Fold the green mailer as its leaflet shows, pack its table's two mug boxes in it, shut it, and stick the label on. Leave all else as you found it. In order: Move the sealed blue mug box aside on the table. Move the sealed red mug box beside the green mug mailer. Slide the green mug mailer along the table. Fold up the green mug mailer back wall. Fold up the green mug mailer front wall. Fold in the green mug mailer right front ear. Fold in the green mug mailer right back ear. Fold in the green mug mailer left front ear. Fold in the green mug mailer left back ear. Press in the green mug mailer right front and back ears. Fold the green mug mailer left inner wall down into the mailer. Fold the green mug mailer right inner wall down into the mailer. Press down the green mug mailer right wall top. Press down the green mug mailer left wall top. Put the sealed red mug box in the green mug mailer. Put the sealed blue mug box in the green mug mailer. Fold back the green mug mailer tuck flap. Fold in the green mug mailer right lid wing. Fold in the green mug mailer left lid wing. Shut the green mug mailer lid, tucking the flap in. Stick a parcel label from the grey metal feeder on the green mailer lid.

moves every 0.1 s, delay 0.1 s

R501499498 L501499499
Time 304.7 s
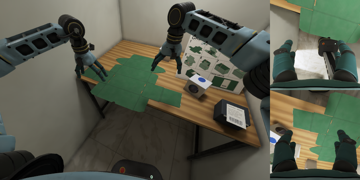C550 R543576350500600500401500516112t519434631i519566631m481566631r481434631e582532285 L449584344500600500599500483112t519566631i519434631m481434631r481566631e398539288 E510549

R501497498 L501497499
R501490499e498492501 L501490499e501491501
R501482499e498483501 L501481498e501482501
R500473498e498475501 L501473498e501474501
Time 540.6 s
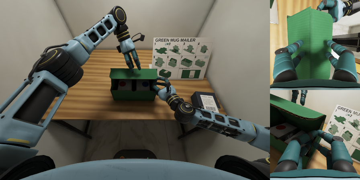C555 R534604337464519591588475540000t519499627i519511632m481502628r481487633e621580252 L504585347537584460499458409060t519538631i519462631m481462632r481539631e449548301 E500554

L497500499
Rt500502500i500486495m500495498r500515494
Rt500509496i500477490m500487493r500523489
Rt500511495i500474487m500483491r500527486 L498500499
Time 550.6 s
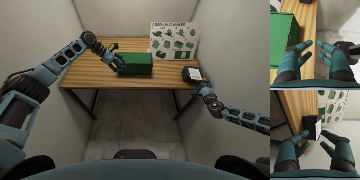C555 R612629353510527596504404527030t519477631i519523631m481523631r481477631e628564246 L485599361567574502502500400006t519510631i519488631m481485631r481515631e414564292 E500554

R501503503501501499500 Lt500494500i500506500m500505500r500495500
Li500506500m500505500r500495500
Lm500505500r500495500
R499499500 Lm500505500r500495500
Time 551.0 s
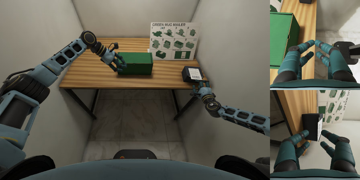C555 R612630354511526596503403526030t519477631i519523631m481523631r481477631e628565247 L485599361567574502502500400000t519505632i519492632m481491631r481509631e414564292 E500554

Li500504499m500505500r500495500
Re499508495 Lt500496498i500507497m500503499r500497499
Re498514490 Lr500497498
Re498515487
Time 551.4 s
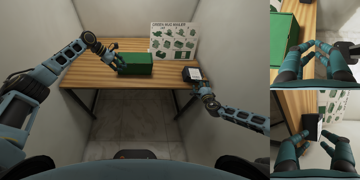C555 R612630354511526596503403526030t519477631i519523631m481523631r481477631e628566247 L485599361567574501502500400000t519505632i519493632m481493631r481507632e414564292 E500554

R500499499e497516487 Li500507497m500503498r500496498
Re495520485 Lt500496498i500508497m500504498
Re493524483 Lr500495498
Re491527481 Li500507497
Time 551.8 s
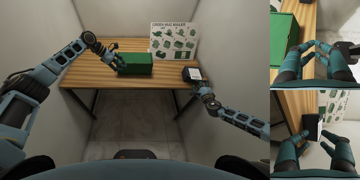C555 R612630354511526596503404526030t519477631i519523631m481523631r481477631e627571242 L485599361567574501502500400000t519505632i519493632m481493631r481506631e414564292 E500554

R500498499e488530479
Re484534478 Lt500496498r500496498
Re480536479
Re477536480 Lt500497498i500506497
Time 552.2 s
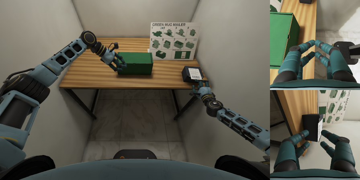C555 R612630354511527596503404526030t519477631i519523631m481523631r481477631e623581235 L485599361567574501502500400000t519506632i519493632m481493631r481506631e414564292 E500554

Re476533484
Re481524489
hold
R500499499 Li500505497
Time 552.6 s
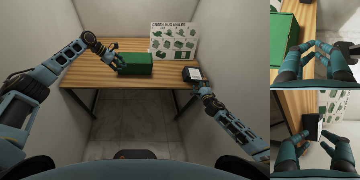C555 R612630354511526596503404526030t519477631i519523631m481523631r481477631e616592229 L485599361567574501502500400000t519506631i519494632m481493631r481506631e415564292 E500554

Lt500497498
hold
R499499499
R499499501t500501500i500498500m500498500r500502500 Li500505498
R500499507t500508498i500487496m500487496r500512496 Lt500498499
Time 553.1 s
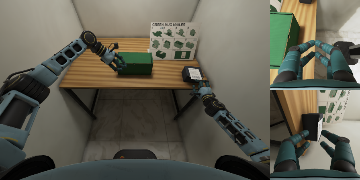C555 R612630354511526596503403526030t519477631i519523631m481523631r481477631e615593228 L485599361567574501502500400000t519506631i519494631m481493631r481506631e415564292 E500554

R502499514t500501500i500497499m500496499r500503499 Li500504498
R503500518t500510497i500484495m500484494r500515495
R502500519t500498501i500504502m500504502r500496502
R502500519500501500500 Lr500497498
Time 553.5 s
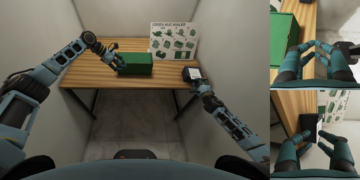C555 R613630359511526596503403526014t519483629i519513629m481513628r481486628e615593232 L485599361567574502502500400000t519506631i519494631m481493631r481506631e415564292 E500554

R502499517m500509503 Lm500503498
hold
R500499504
R500498500 Lm500503499
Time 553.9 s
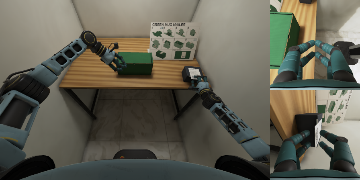C555 R614630364512526596503403526024t519479631i519520631m481520631r481480631e614594238 L485599361567574501502500400000t519506631i519494631m481493630r481506630e414564292 E500554

hold
Lt500498499
Rt500504500i500495500m500495500r500505500
hold
Rt500504500i500494500m500495500r500505500
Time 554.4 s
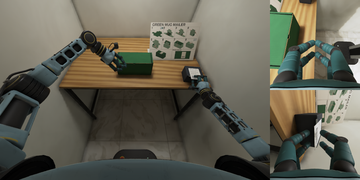C555 R614630365512526596503403526021t519481631i519519631m481519631r481481631e614594238 L485599361567574501502500400000t519507631i519494631m481493630r481506630e414564292 E500554

Rt500504500i500494500m500495500r500505500
Rt500504500i500494500m500495500r500505500
Rt500504500i500494500m500495500r500505500 Lt500498499i500503498
Rt500504500i500494500m500495500r500505500
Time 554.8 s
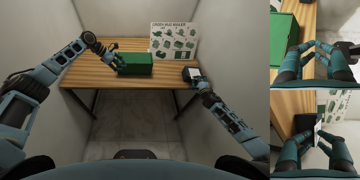C555 R614630365512526596503403526011t519485631i519513631m481514631r481486631e614594238 L485599361567574501502500400000t519507630i519494631m481493630r481506630e414564292 E500554

Rt500504500i500494500m500495500r500505500
Rt500504500i500495500m500495500r500505500
Rt500504500i500499499m500495500r500505500
Rt500504500i500500499m500496500r500504500
